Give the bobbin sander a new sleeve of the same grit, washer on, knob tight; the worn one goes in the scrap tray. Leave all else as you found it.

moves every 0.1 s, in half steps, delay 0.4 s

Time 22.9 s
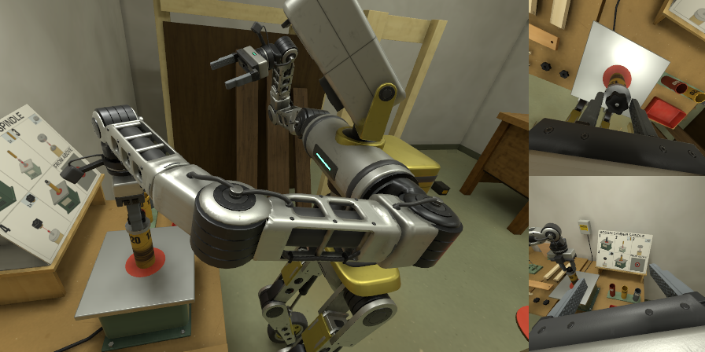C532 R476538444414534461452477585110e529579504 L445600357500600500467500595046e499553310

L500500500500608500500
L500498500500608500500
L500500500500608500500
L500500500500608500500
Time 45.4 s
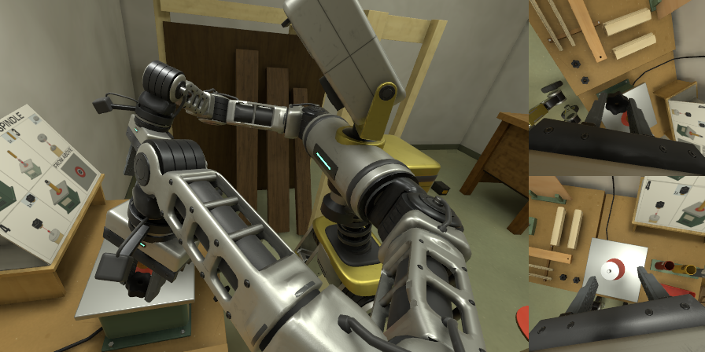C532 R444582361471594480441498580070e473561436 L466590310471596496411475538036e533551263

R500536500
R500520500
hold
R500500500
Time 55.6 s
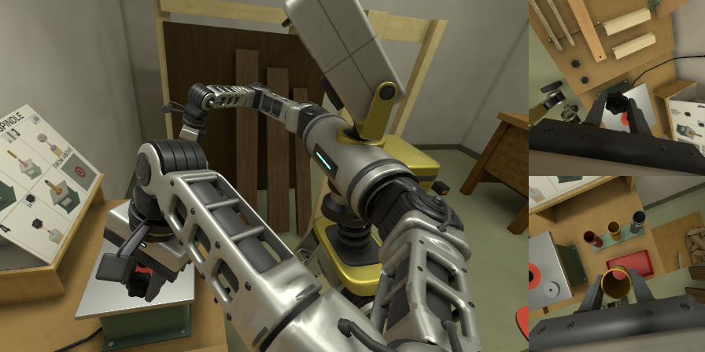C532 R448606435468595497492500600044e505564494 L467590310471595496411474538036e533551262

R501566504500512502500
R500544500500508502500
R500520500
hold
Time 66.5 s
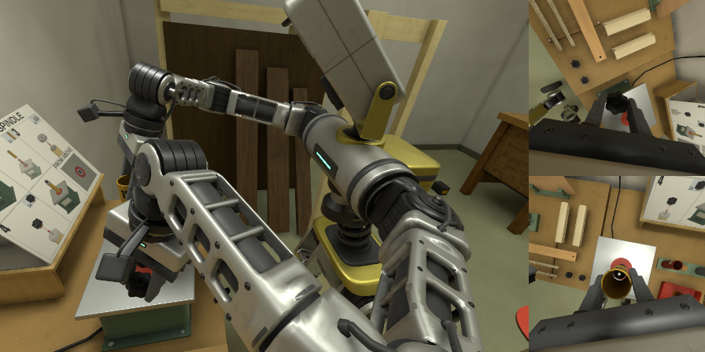C532 R444581356474594480440500580043e474551434 L466590310471595496411474538036e533551262

R500556500
R500566502
R500570500
R500568500
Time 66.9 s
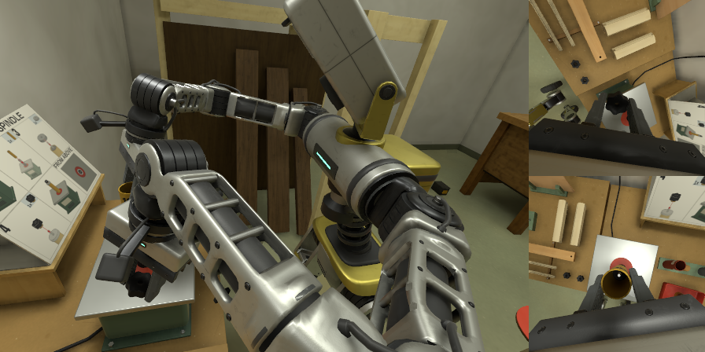C532 R444587356474594480440500580043e474554435 L467590310471595496411474538036e533551262

R500558500
R500544500
R500532500
R500524502
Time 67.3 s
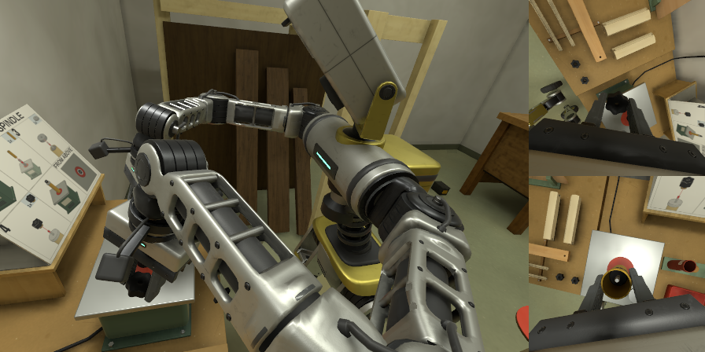C532 R444600356474594480440500580043e473561437 L466590310471595496411474538036e533551262

R500512502
R500504500
hold
hold
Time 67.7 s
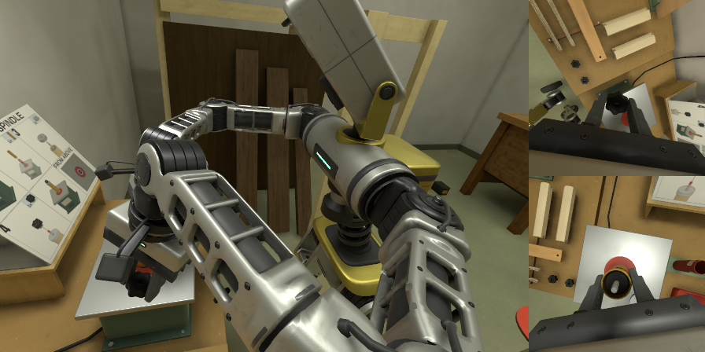C532 R444610356474594480440500580043e474566438 L466590310471595496411474538036e533551262

R500504500500500500527
hold
hold
hold
R505498503
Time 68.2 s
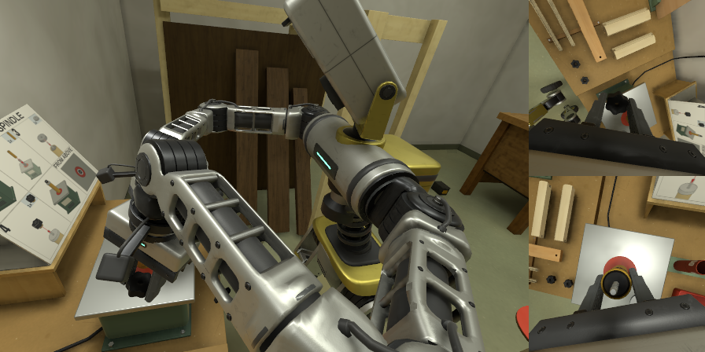C532 R444612356473594480440500580043e474567438 L467590310471595496411474538036e533551262

R512498510
R525498520
R543498532502500498500
R547508545e506494550
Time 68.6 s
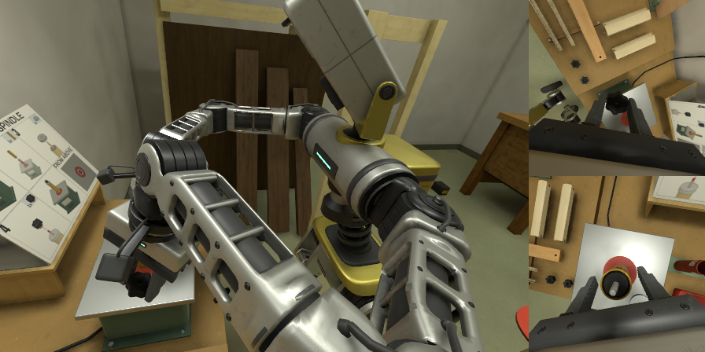C532 R445612356473594480440500580070e474567438 L466590310471595496411474538036e533551262

R541528556e510508555
R529544560502502498500e513518559
R521548556502500498500e516522552
R513542543e514524540
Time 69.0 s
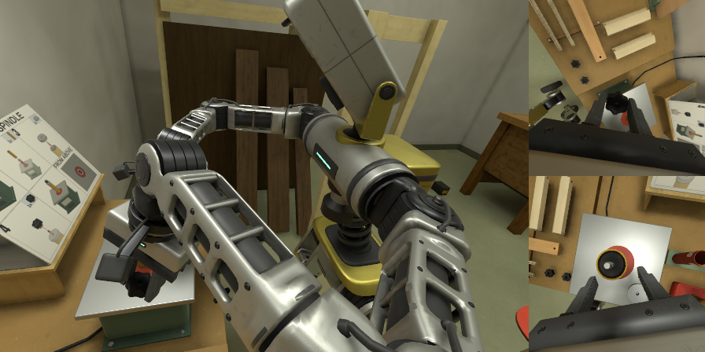C532 R451612362474594480440500580070e474567443 L466590310471595496411474538036e533551262

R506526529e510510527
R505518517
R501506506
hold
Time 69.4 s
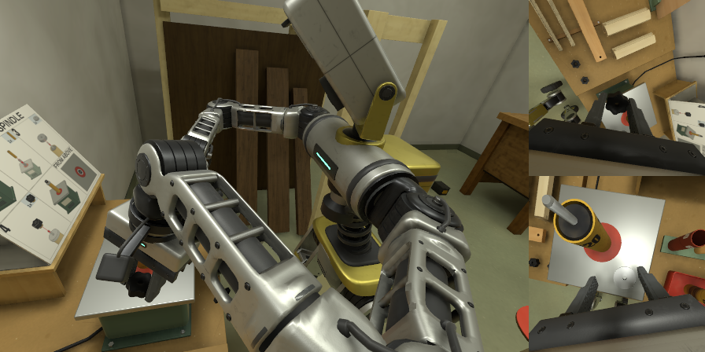C532 R457621374475595481440500580070e477570455 L466589310471595496411474538036e533552262

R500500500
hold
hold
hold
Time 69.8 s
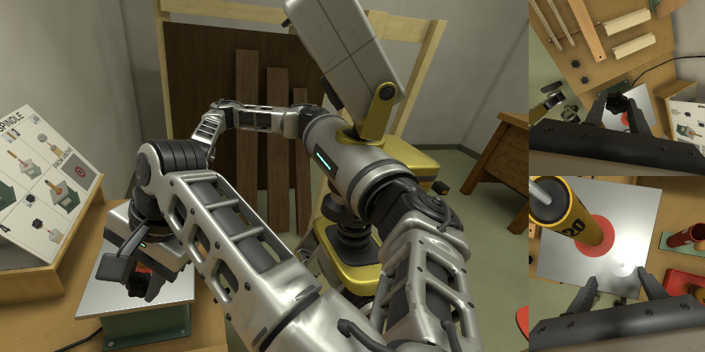C532 R458624377475595481440500580070e478572459 L466590310471595496411474538036e533552262

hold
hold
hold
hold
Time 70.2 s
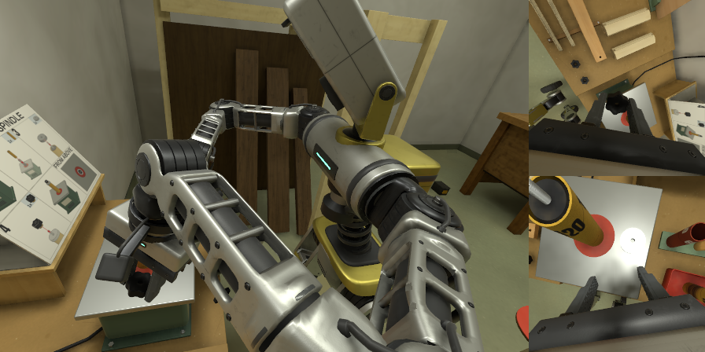C532 R458624377475595481440500580070e478572459 L466590310471595496411474538036e533551262

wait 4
R492502499500488500500
R482502499500474500500
R476504500500468500500
R474504500500466500500
R474504500500464500500
R474504500500464500500
R474504500500464500500
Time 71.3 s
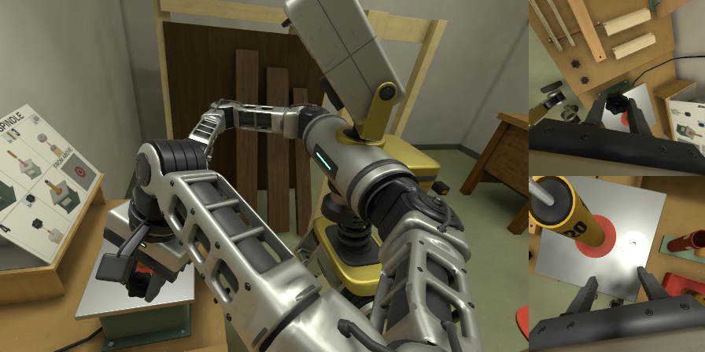C532 R457624377476595480435500576070e479572460 L467590310471595496411474538036e533552262

R475504498500464500500
R475504498500464500500
R476504500500464500500
R476504500500464500500
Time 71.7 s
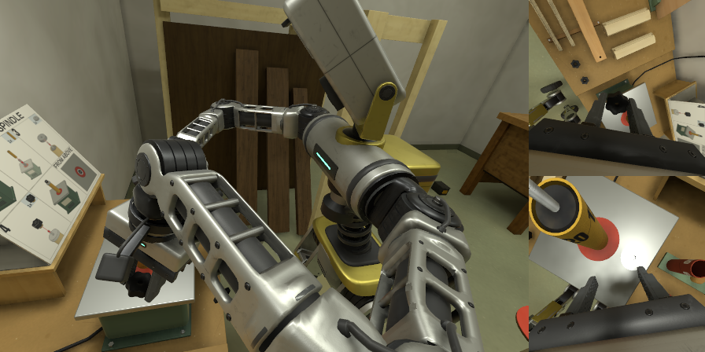C532 R451625377483595474416500554070e479572461 L466590310471595496411474538036e533552262

R476504500500464500500
R478510501500470502500
R484518500500478502500
R492526499500488500500
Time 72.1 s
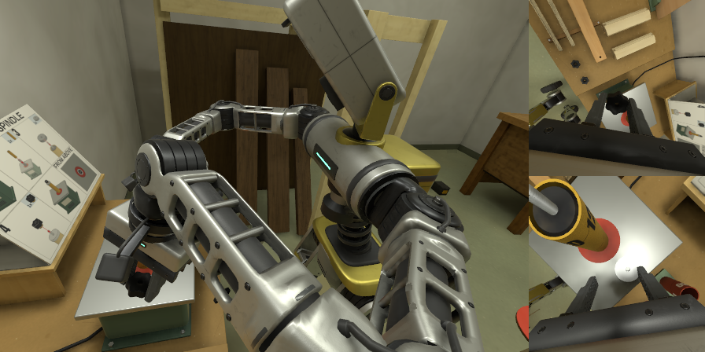C532 R445626376491595470404500529070e478573459 L466590310471595496411474538036e533551262

R496528501
R500518502
hold
R500500500
